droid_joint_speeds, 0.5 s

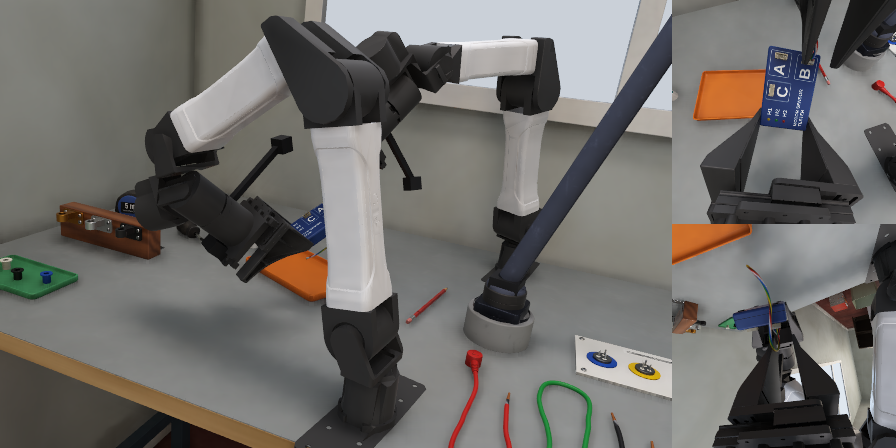R joints 68 11 86 37 91 -4, 243 128 190, 29 65 -70, -94 34 -7, 22. L joints -2 12 114 78 42 50, 282 159 128, -25 -75 -62, -91 40 -12, 55. Camera -173 797 409, 49 -81 -31, -83 -55 10

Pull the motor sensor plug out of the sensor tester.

[-0.03, 0.02, 0.16, -0.17, -0.02, -0.02, 0.71, 0.00, 0.00, 0.00, -0.01, 0.00, 0.00, 0.41]
